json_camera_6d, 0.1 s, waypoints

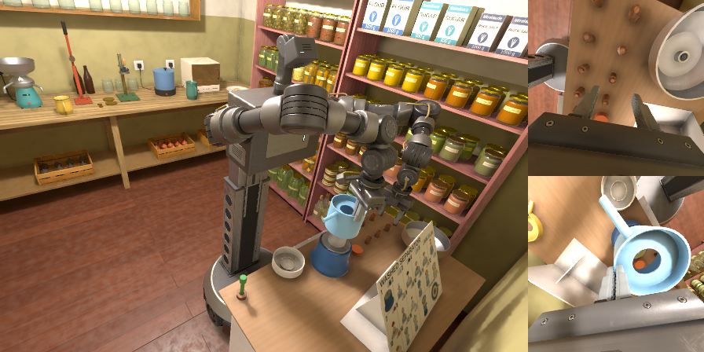R 289 127 854, -10 83 55, -18 -56 81, 4. L 512 165 1123, -11 83 55, 66 47 -59, 58. Base. Camera 1685, 11 -83 -55
{"right": {"position": [0.289, 0.127, 0.854], "rotation": [-0.977, 0.016, -0.211, -0.184, -0.560, 0.808], "gripper": 0.004}, "left": {"position": [0.512, 0.165, 1.123], "rotation": [0.746, -0.300, 0.595, 0.657, 0.474, -0.585], "gripper": 0.058}, "base": [0.000, 0.000, 0.000]}

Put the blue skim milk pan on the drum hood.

{"right": {"position": [0.286, 0.157, 0.874], "rotation": [-0.975, 0.019, -0.222, -0.194, -0.558, 0.807], "gripper": 0.004}, "left": {"position": [0.511, 0.165, 1.124], "rotation": [0.746, -0.300, 0.595, 0.657, 0.475, -0.585], "gripper": 0.058}, "base": [0.000, 0.000, 0.001]}
